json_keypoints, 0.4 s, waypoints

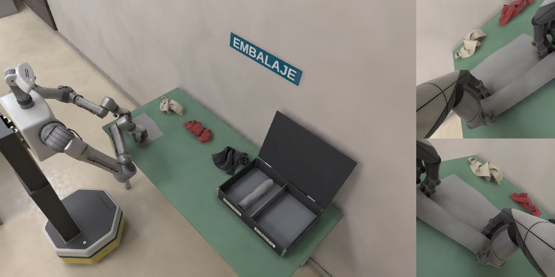R 551 -106 29, -15 1 -99, 99 -7 -15, 32, tips 14 24 135, 25 71 136, 6 72 136, -11 64 131. L 566 86 29, -15 1 -99, -99 6 15, 32, tips 14 -23 135, 26 -71 136, 7 -72 136, -12 -63 132. Base. Camera -89 -1423 1603, 47 47 -75, 73 -69 2
{"right": {"points": [569.1, -107.3, 148.1, 525.8, -104.1, 33.3, 576.6, -107.7, 25.6], "thumb": [14.1, 23.6, 134.8], "index": [24.6, 71.0, 135.7], "middle": [6.4, 71.8, 135.9], "ring": [-11.3, 64.0, 131.5]}, "left": {"points": [583.4, 84.2, 148.1, 539.8, 87.5, 33.3, 591.3, 84.3, 25.5], "thumb": [14.0, -23.3, 134.8], "index": [25.6, -71.2, 136.3], "middle": [6.8, -72.1, 136.0], "ring": [-11.6, -63.4, 131.7]}, "base": [0.0, 0.0, 0.000]}

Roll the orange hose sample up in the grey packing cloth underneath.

{"right": {"points": [523.2, -103.9, 148.3, 525.5, -104.3, 26.9, 561.9, -106.9, 33.2], "thumb": [17.1, 50.6, 127.7], "index": [23.0, 56.8, 131.5], "middle": [6.7, 63.5, 133.2], "ring": [-11.2, 63.7, 131.3]}, "left": {"points": [537.3, 87.2, 148.9, 539.3, 87.2, 27.5, 576.1, 84.8, 33.9], "thumb": [17.0, -51.2, 127.8], "index": [23.2, -55.2, 131.3], "middle": [5.9, -63.0, 132.9], "ring": [-11.6, -62.4, 131.7]}, "base": [0.1, -0.1, 0.000]}
